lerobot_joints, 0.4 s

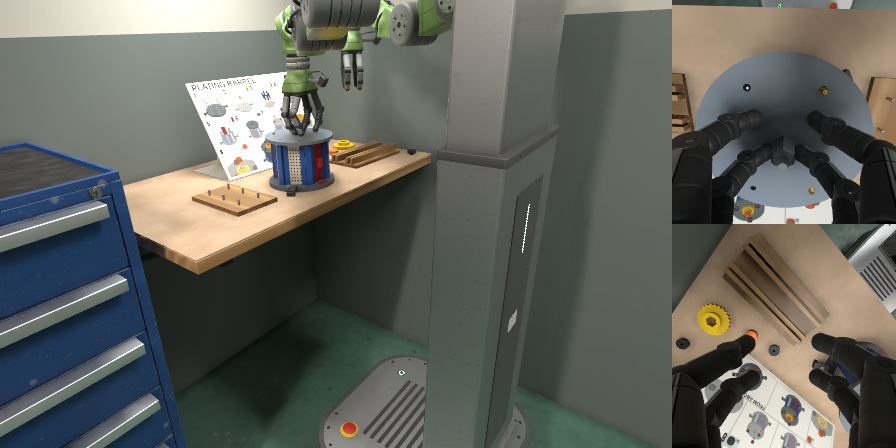R joints 21 -13 75 53 115 153 -40, 473 -352 1036, 0 0 -100, -70 71 0, 49, tips 18 -32 147, 18 32 147, -18 31 147, -18 -32 147. L joints -38 -7 73 32 41 -120 -11, 439 -89 952, 0 -2 -100, 1 100 -2, 38, tips 18 27 146, 18 -27 146, -18 -17 149, -18 16 149. Torso joints 817. Base. Camera -373 760 1179, 59 -70 -40, -78 -63 -4
{"right_j1.pos": 21.3, "right_j2.pos": -13.0, "right_j3.pos": 75.3, "right_j4.pos": 52.6, "right_j5.pos": 115.4, "right_j6.pos": 152.9, "right_j7.pos": -40.2, "right_grip.pos": 39, "right_thumb_x.pos": 18.4, "right_thumb_y.pos": -32.3, "right_thumb_z.pos": 146.6, "right_index_x.pos": 18.4, "right_index_y.pos": 32.3, "right_index_z.pos": 146.6, "right_middle_x.pos": -18.4, "right_middle_y.pos": 31.4, "right_middle_z.pos": 146.7, "right_ring_x.pos": -18.4, "right_ring_y.pos": -31.6, "right_ring_z.pos": 146.9, "left_j1.pos": -38.3, "left_j2.pos": -7.2, "left_j3.pos": 72.5, "left_j4.pos": 32.3, "left_j5.pos": 41.4, "left_j6.pos": -119.8, "left_j7.pos": -11.2, "left_grip.pos": 30, "left_thumb_x.pos": 18.4, "left_thumb_y.pos": 27.2, "left_thumb_z.pos": 146.4, "left_index_x.pos": 18.4, "left_index_y.pos": -26.9, "left_index_z.pos": 146.4, "left_middle_x.pos": -18.4, "left_middle_y.pos": -17.0, "left_middle_z.pos": 149.2, "left_ring_x.pos": -18.4, "left_ring_y.pos": 16.3, "left_ring_z.pos": 148.8, "t1.pos": 817.3, "forward.pos": 0.0, "left.pos": 0.0, "turn_left.pos": 0.0}

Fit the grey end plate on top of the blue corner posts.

{"right_j1.pos": 21.3, "right_j2.pos": -13.0, "right_j3.pos": 75.3, "right_j4.pos": 52.6, "right_j5.pos": 115.4, "right_j6.pos": 152.9, "right_j7.pos": -40.2, "right_grip.pos": 38, "right_thumb_x.pos": 18.4, "right_thumb_y.pos": -32.9, "right_thumb_z.pos": 146.6, "right_index_x.pos": 18.4, "right_index_y.pos": 32.6, "right_index_z.pos": 146.5, "right_middle_x.pos": -18.4, "right_middle_y.pos": 31.7, "right_middle_z.pos": 146.8, "right_ring_x.pos": -18.4, "right_ring_y.pos": -31.9, "right_ring_z.pos": 147.0, "left_j1.pos": -38.2, "left_j2.pos": -7.6, "left_j3.pos": 71.4, "left_j4.pos": 33.2, "left_j5.pos": 40.4, "left_j6.pos": -117.8, "left_j7.pos": -12.3, "left_grip.pos": 30, "left_thumb_x.pos": 18.4, "left_thumb_y.pos": 27.3, "left_thumb_z.pos": 146.4, "left_index_x.pos": 18.4, "left_index_y.pos": -26.7, "left_index_z.pos": 146.0, "left_middle_x.pos": -18.4, "left_middle_y.pos": -4.3, "left_middle_z.pos": 144.9, "left_ring_x.pos": -18.4, "left_ring_y.pos": 3.1, "left_ring_z.pos": 144.0, "t1.pos": 817.3, "forward.pos": -0.1, "left.pos": 0.0, "turn_left.pos": 0.0}
